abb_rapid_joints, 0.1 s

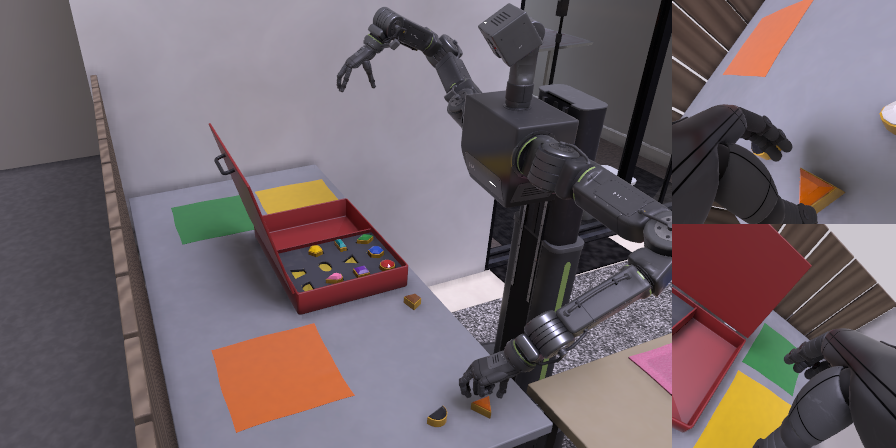R joints 47 109 -9 122 -73 82 -152, 352 -379 439, 0 0 -100, 100 0 0, 81, tips 13 -10 103, 18 89 104, 3 89 105, -11 90 102, -24 88 86. L joints 101 106 -128 102 108 -32 -43, 356 492 54, 0 -1 -100, -92 39 -1, 50, tips 12 -8 105, 20 -70 105, 6 -70 105, -8 -33 56, -18 -33 50. Torso joints 731. Base. Camera 861 1223 951, -22 -83 -51, -96 27 -2
T_ROB_R: MoveAbsJ [46.7,109.2,-8.5,121.9,-72.8,81.6,-152.5], vmax, fine, tool0;
T_ROB_R: g_MoveTo 80.6;
T_ROB_R: Set_thumb [12.5,-10.3,103.3];
T_ROB_R: Set_index [17.8,89.0,104.3];
T_ROB_R: Set_middle [3.3,89.5,105.3];
T_ROB_R: Set_ring [-10.5,89.9,102.2];
T_ROB_R: Set_little [-23.7,87.8,85.8];
T_ROB_L: MoveAbsJ [101.1,105.9,-128.5,102.0,108.3,-31.8,-43.0], vmax, fine, tool0;
T_ROB_L: g_MoveTo 49.8;
T_ROB_L: Set_thumb [12.2,-8.0,104.8];
T_ROB_L: Set_index [20.0,-70.5,105.2];
T_ROB_L: Set_middle [5.7,-70.3,105.0];
T_ROB_L: Set_ring [-8.5,-33.4,55.5];
T_ROB_L: Set_little [-17.6,-33.0,49.8];
Set_torso [731.0];
Set_base [0.0,0.0,0.0];

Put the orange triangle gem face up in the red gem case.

T_ROB_R: MoveAbsJ [46.3,109.2,-8.1,121.7,-72.8,81.7,-152.5], vmax, fine, tool0;
T_ROB_L: MoveAbsJ [97.6,102.6,-130.8,100.1,110.7,-25.5,-44.4], vmax, fine, tool0;
T_ROB_L: g_MoveTo 49.9;
T_ROB_L: Set_thumb [12.3,-7.8,104.8];
T_ROB_L: Set_index [19.9,-70.2,105.2];
T_ROB_L: Set_middle [5.6,-70.4,105.0];
T_ROB_L: Set_ring [-8.5,-33.5,54.9];
T_ROB_L: Set_little [-18.2,-33.0,49.3];
Set_torso [730.2];
